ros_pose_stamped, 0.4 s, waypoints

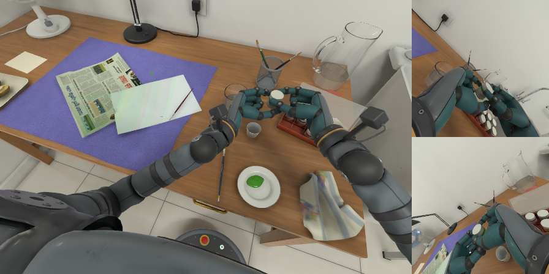R 486 -44 941, 28 94 -19, 96 -29 -1, 15, tips 16 26 125, 16 67 125, 7 45 63, -10 43 56, -22 42 51. L 483 -34 921, 47 -88 -6, -88 -47 0, 25, tips 15 -19 124, 15 -74 125, 7 -43 74, -10 -40 66, -22 -39 60. Camera 119 21 1280, 50 17 -85, 32 -95 0
right_pose: {position: {x: 0.4861, y: -0.0441, z: 0.9413}, orientation: {x: -0.622, y: -0.459, z: -0.508, w: 0.380}}
right_gripper: {position: 0.0151}
right_thumb: {thumb_x: 0.0155, thumb_y: 0.0256, thumb_z: 0.1245}
right_index: {index_x: 0.0155, index_y: 0.0666, index_z: 0.1254}
right_middle: {middle_x: 0.0068, middle_y: 0.0447, middle_z: 0.0628}
right_ring: {ring_x: -0.0102, ring_y: 0.0433, ring_z: 0.0557}
right_little: {little_x: -0.0218, little_y: 0.0419, little_z: 0.0509}
left_pose: {position: {x: 0.4832, y: -0.0343, z: 0.9213}, orientation: {x: 0.624, y: -0.374, z: 0.587, w: 0.354}}
left_gripper: {position: 0.0246}
left_thumb: {thumb_x: 0.0151, thumb_y: -0.0191, thumb_z: 0.1240}
left_index: {index_x: 0.0152, index_y: -0.0739, index_z: 0.1252}
left_middle: {middle_x: 0.0065, middle_y: -0.0434, middle_z: 0.0744}
left_ring: {ring_x: -0.0102, ring_y: -0.0405, ring_z: 0.0664}
left_little: {little_x: -0.0216, little_y: -0.0390, little_z: 0.0600}

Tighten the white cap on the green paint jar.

right_pose: {position: {x: 0.4863, y: -0.0451, z: 0.9414}, orientation: {x: -0.619, y: -0.464, z: -0.505, w: 0.383}}
right_gripper: {position: 0.0004}
right_thumb: {thumb_x: 0.0172, thumb_y: 0.0408, thumb_z: 0.1207}
right_index: {index_x: 0.0173, index_y: 0.0507, index_z: 0.1205}
right_middle: {middle_x: 0.0068, middle_y: 0.0447, middle_z: 0.0633}
right_ring: {ring_x: -0.0102, ring_y: 0.0426, ring_z: 0.0555}
right_little: {little_x: -0.0213, little_y: 0.0418, little_z: 0.0515}
left_pose: {position: {x: 0.4832, y: -0.0343, z: 0.9214}, orientation: {x: 0.624, y: -0.374, z: 0.588, w: 0.354}}
left_gripper: {position: 0.0248}
left_thumb: {thumb_x: 0.0153, thumb_y: -0.0189, thumb_z: 0.1240}
left_index: {index_x: 0.0152, index_y: -0.0740, index_z: 0.1251}
left_middle: {middle_x: 0.0065, middle_y: -0.0434, middle_z: 0.0745}
left_ring: {ring_x: -0.0102, ring_y: -0.0405, ring_z: 0.0656}
left_little: {little_x: -0.0207, little_y: -0.0391, little_z: 0.0599}
